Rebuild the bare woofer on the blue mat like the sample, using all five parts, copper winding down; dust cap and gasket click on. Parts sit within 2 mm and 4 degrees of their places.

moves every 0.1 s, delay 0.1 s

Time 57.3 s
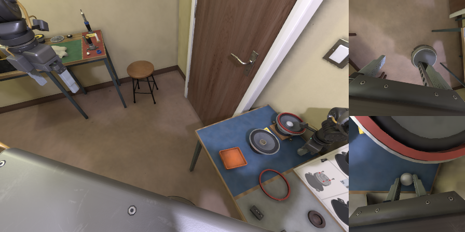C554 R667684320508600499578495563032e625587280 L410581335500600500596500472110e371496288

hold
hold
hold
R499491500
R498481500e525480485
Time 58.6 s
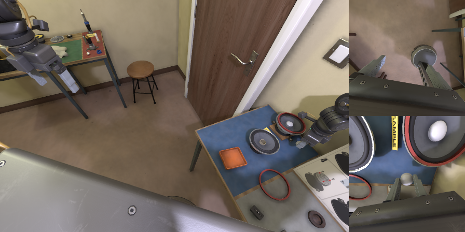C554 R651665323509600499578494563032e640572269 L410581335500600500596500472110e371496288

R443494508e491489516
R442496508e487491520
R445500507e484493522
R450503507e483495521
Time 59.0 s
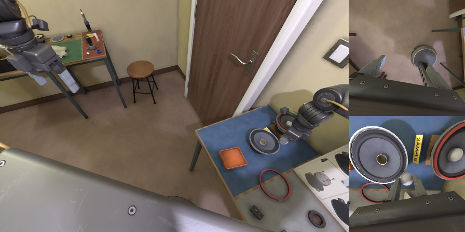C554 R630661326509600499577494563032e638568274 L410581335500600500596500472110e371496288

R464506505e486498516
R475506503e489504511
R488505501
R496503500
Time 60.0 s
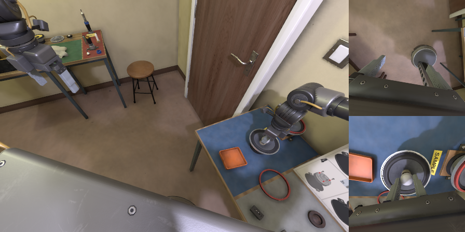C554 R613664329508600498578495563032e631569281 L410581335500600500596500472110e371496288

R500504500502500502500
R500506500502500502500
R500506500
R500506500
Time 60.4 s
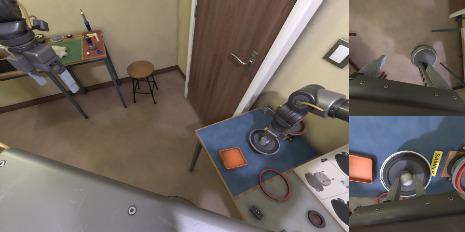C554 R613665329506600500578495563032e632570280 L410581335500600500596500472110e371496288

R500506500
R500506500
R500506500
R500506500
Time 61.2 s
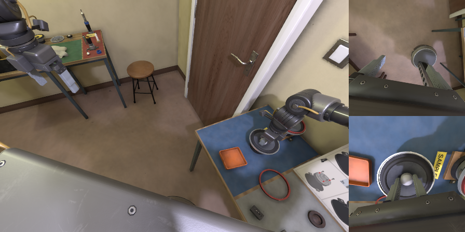C554 R613670329506600500578495563032e631573280 L410581335500600500596500472110e371496288

R500507500
R500508500
hold
R500507500
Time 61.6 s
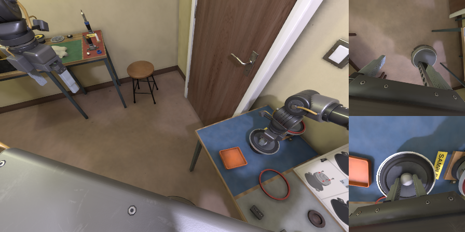C554 R613671329507600500578495563032e631573281 L410581335500600500596500472110e371496289

R500505500
R500503500
R500500500500500501510
R500499500500500501506
hold
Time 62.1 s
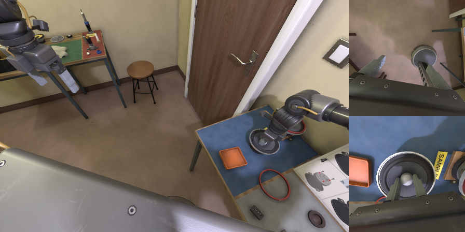C554 R613671329506600500578495563032e631573280 L410581335500600500596500472110e371496288

hold
hold
R500500500
hold
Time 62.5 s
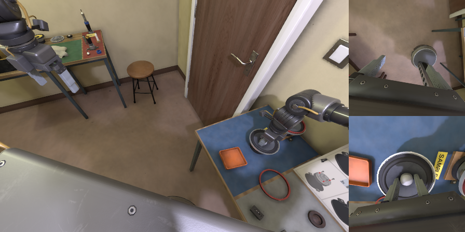C554 R613670329506600500578495563038e631573280 L410581335500600500596500472110e371496288

hold
R500491500
R501482497500500500484
R505478486500498500500
R511483471500496501500
R515491459500495502500
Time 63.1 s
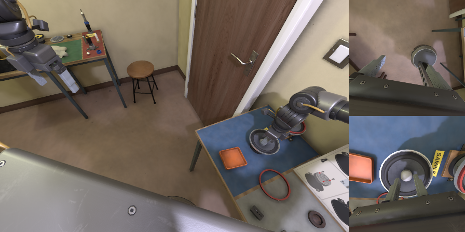C554 R614665327506600500577495563028e634569278 L410581334500600500596500472110e371496288

R518497453500494502500
R519502451499493502500
R518505452499493503500
R516509457499494503500
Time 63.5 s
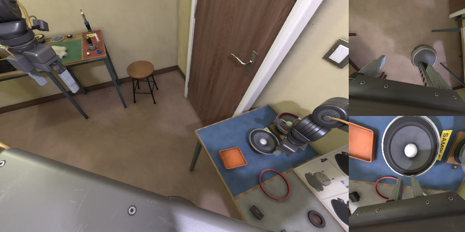C554 R620663310503600501572497570022e645567263 L410581335500600500596500472110e370496288

R513512464499495502500
R509514476
R505513486500498501500
R502509495
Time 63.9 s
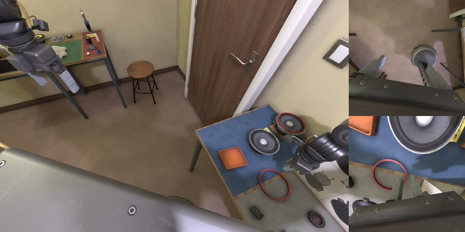C554 R625667295501600500567499574022e651569250 L410581335500600500596500472110e371496288

R500504498500499500500
hold
R500500500
hold
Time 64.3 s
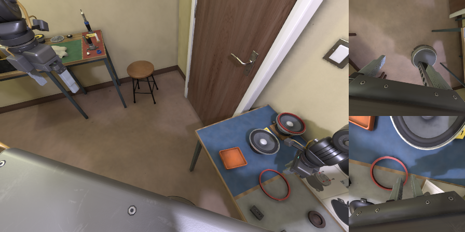C554 R626669294500600500566500575022e651570248 L410581335500600500596500472110e371496288

hold
hold
R500509500
R499518499
R500527499e495512507
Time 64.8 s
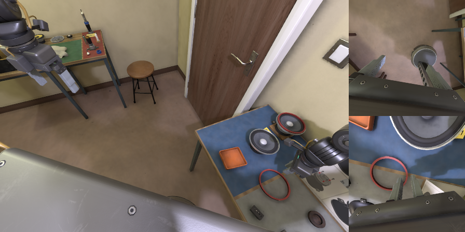C554 R626670294500600501566499575022e651570248 L410581335500600500596500472110e371496288

R500530499
R500526500500500501500
R499520500
R500510500500500500500
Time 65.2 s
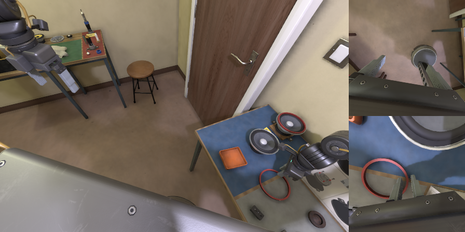C554 R625681293500600500566500575022e649575250 L410581334500600500596500472110e371496288

hold
hold
R500500500500500500478
hold
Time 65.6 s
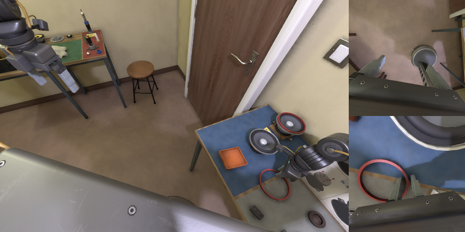C554 R626684293500600500566500575022e649577251 L410581335500600500596500472110e371496288

hold
hold
hold
hold
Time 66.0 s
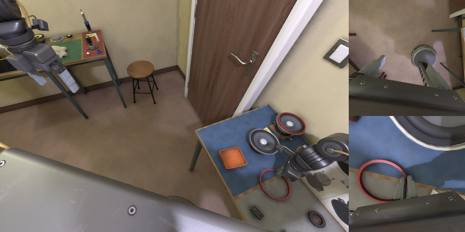C554 R626684293500600500566500575005e648577251 L410581335500600500596500472110e371496288

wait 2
R500490501
R500478502
R500464507
R499457512
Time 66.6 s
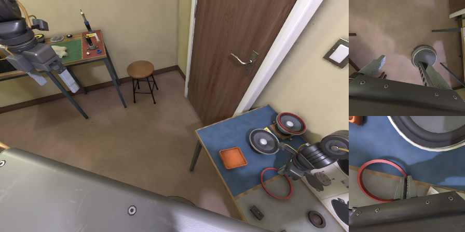C554 R625679294500600500566500575005e649575250 L410581335500600500596500472110e371496288

R498455526
R497461537
R497470549
R497479555
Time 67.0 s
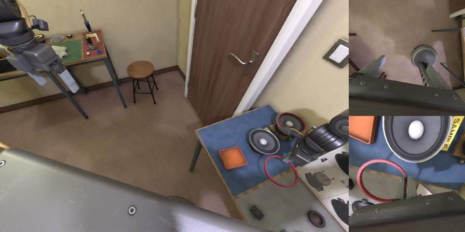C554 R625662305500600500566500575005e649567255 L410581335500600500596500472110e371496288

R497488559
R497495558
R497503555
R497509548
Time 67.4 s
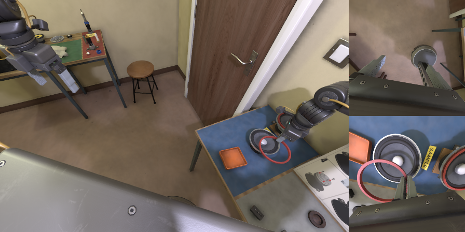C554 R624658328499600499566501575005e639565272 L410581335500600500596500472110e371496288

R498514534501499499500
R500514521
R501510509
R501505502
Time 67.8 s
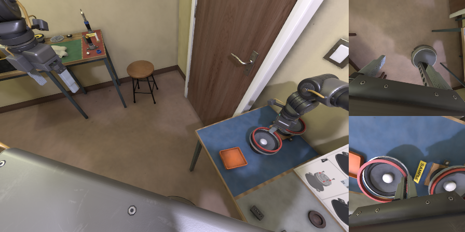C554 R623663340500600500565500576005e628568285 L410581334500600500596500472110e371496288

hold
R500501499
hold
hold
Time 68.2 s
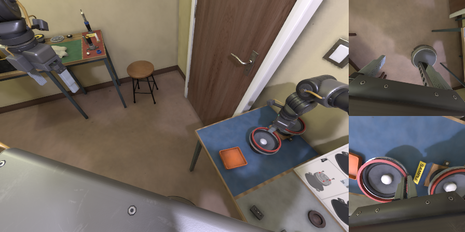C554 R623663341500600500565500576005e627569286 L410581335500600500596500472110e371496288

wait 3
R500501499
R500503499
R500505500
R500506500
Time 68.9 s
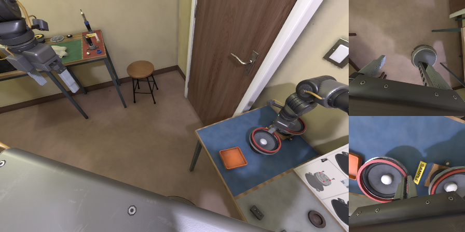C554 R623664340500600500565500576005e627569286 L410581335500600500596500472110e371496288

R500505500
R500504500
R500503500500500500511
hold
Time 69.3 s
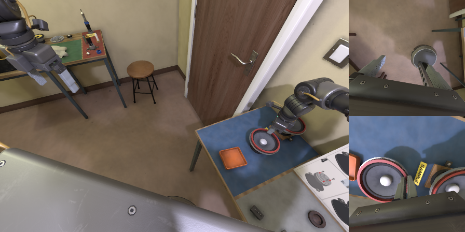C554 R623666340500600500565500576005e626570286 L410581335500600500596500472110e371496288

hold
hold
hold
hold
R500494499
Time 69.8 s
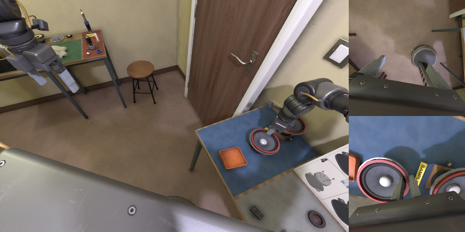C554 R623667340500600500565500576016e626570286 L410581335500600500596500472110e371496288

R499489499500500500529
R497488497
R494491494500500500540
R489495487500500500540
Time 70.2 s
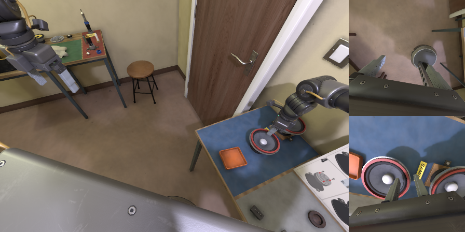C554 R623663340500600500565500576044e627569285 L410581335500600500596500472110e371496288

R484498481500500501540e514496486
R481501477500500501537
R481501477
R485503482
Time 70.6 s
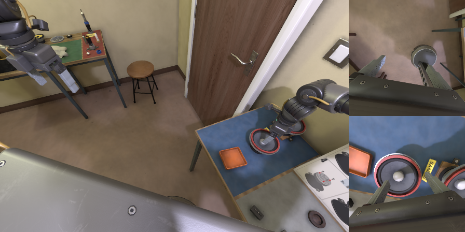C554 R617662334500600500565500576094e632567281 L410581335500600500596500472110e371496288

R490504489500500500508
R495503495
R499502498
R500504500
